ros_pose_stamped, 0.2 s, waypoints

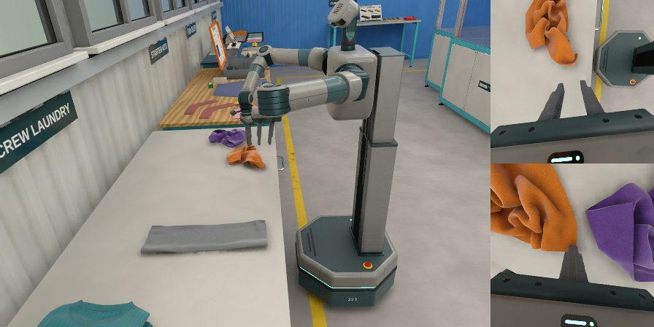R 538 -212 822, -3 7 -100, 38 -92 -7, 0. L 442 144 981, 11 -17 -98, -98 -20 -7, 39. Base. Camera 405 1630 1632, 8 -89 -46, -100 -6 -6
right_pose: {position: {x: 0.5384, y: -0.2125, z: 0.8224}, orientation: {x: -0.980, y: -0.196, z: 0.006, w: 0.035}}
right_gripper: {position: 0.0000}
left_pose: {position: {x: 0.4421, y: 0.1436, z: 0.9806}, orientation: {x: 0.767, y: -0.633, z: 0.097, w: 0.031}}
left_gripper: {position: 0.0386}
base: {forward: 0.0000, left: 0.0000, turn_left: 0.000}

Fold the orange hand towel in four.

right_pose: {position: {x: 0.5384, y: -0.2115, z: 0.8395}, orientation: {x: -0.984, y: -0.174, z: 0.007, w: 0.031}}
right_gripper: {position: 0.0180}
left_pose: {position: {x: 0.4419, y: 0.1438, z: 0.9807}, orientation: {x: 0.767, y: -0.633, z: 0.097, w: 0.031}}
base: {forward: 0.0000, left: 0.0001, turn_left: 0.000}
